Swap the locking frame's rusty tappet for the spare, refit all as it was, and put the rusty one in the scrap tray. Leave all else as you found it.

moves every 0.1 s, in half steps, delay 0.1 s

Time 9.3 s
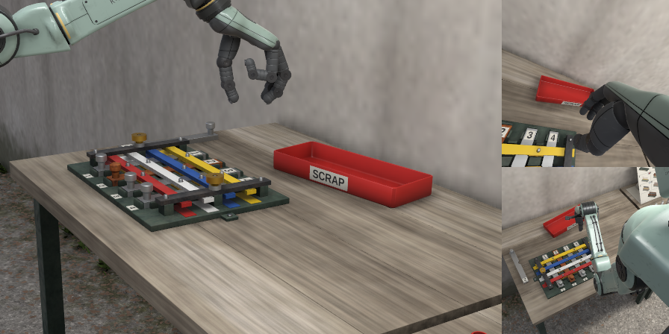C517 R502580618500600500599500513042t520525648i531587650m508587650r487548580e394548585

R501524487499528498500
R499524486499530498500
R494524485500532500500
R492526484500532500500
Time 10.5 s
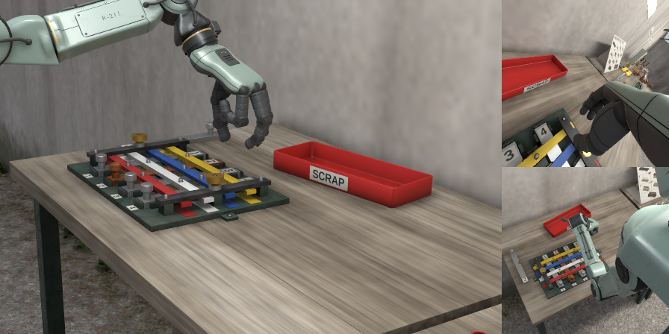C517 R496596607500600500581500442042t520525648i531587650m508587650r487548580e390549588

R479522478500538500500
R477520479498538501500
R474520478498536501500
R477520479500536500500
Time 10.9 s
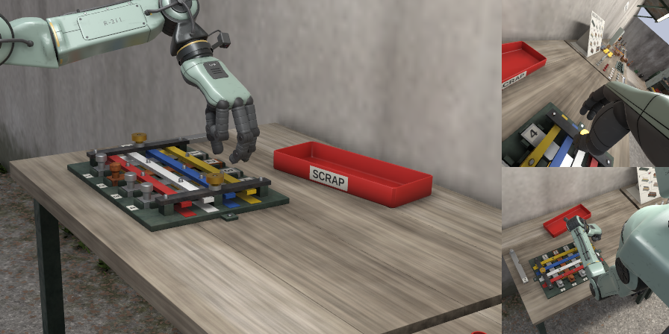C517 R491601602500600500558500418042t520525648i531587650m508587650r487548580e391549589

R480518482501530502500
R486512486499522503500
R493506492498512501500
R497500499
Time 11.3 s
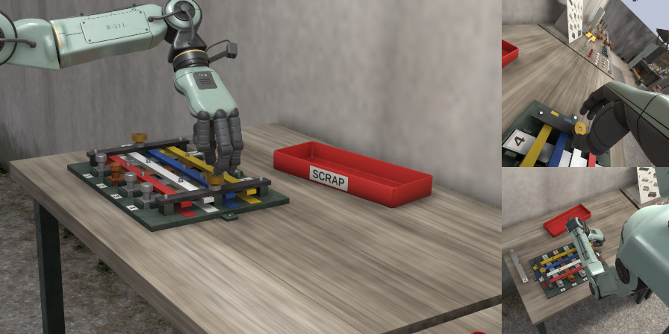C517 R487605598500600500540500408042t520525648i531587650m508587650r487548580e392548589

hold
hold
hold
R500512500
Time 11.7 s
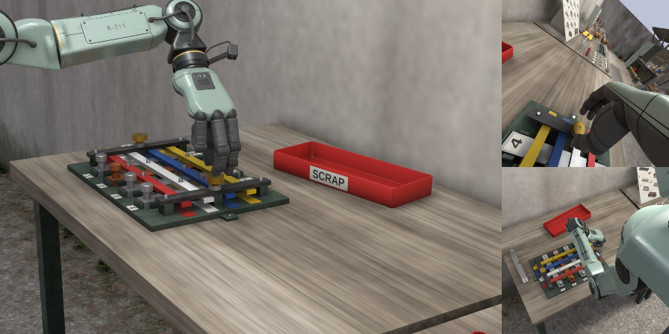C517 R487604598500600500540499408042t520525648i531587650m508587650r487548580e392548589

R500524500t500501500i500498500m500499500
R497526499503500501500t500505500i500494500m500495500
R497522499t500508500i500491500m500492500
R499514498t500510500i500490500m500490500
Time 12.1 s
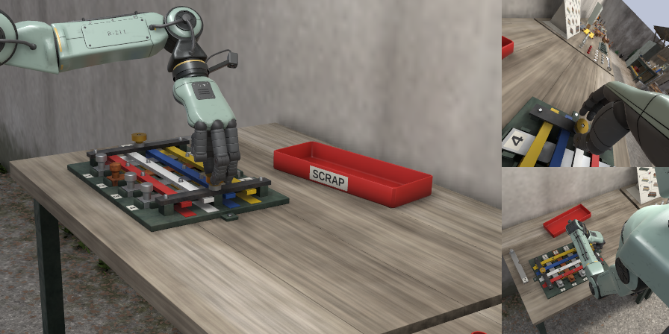C517 R486610598499600501540501408032t520530648i531581650m508582650r487548580e392548589

R500504500t500510500i500494500m500489500
Rt500497500i500494500m500495500
Rt500504499i499496499m500498499r500500499
Rt501516495i498492497m500494496r500500497
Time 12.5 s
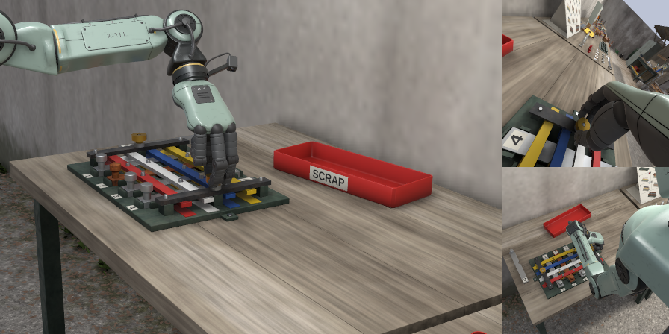C517 R486610598500600501540501408025t520531649i531575651m508576650r487548580e392548589

Rt502527492i498489496m500490495r500500496
Rt503528491i498487496m499489495r500500496
Rt503528491i498486495m499488495r500500496
R500500500r500500497
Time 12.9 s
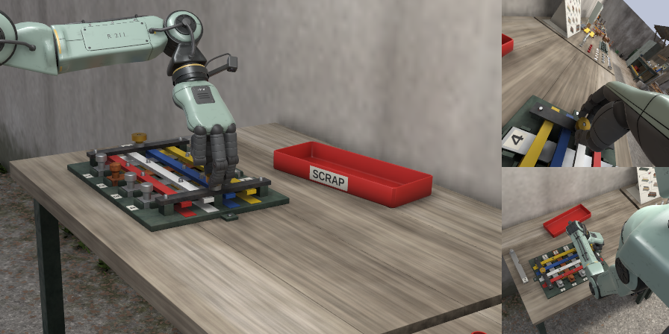C517 R486610598500600501540501408022t520534648i531575650m508575649r487548575e392548589

Rr500500497
Rr500501497
R500500500500496500500
R500500500500480500500t502527491r500501497
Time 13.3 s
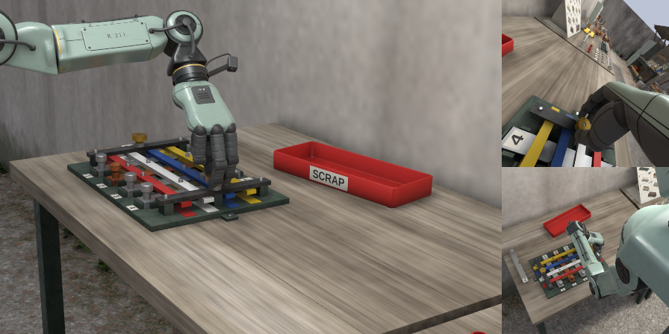C517 R486610598500600501541501409022t520534648i531575650m508575649r487549571e392549589

R500500500500460500500
R500500500500442500500
R500500500499430498500t503527491r500501498
R499500498501428497500
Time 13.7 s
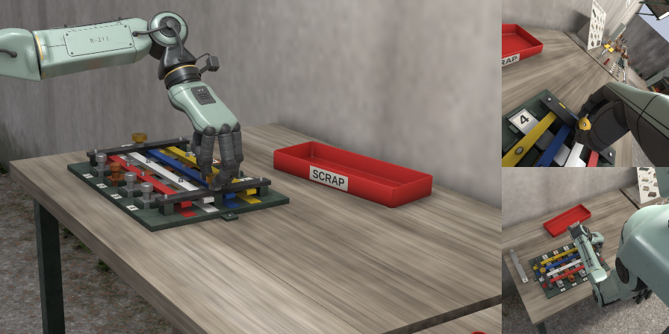C517 R486610598499600500574501433022t519534648i531575650m508575649r487550568e382552583

R499500498502432499500
R499500498502438499500
R499500498501442497500
R499500498501446497500
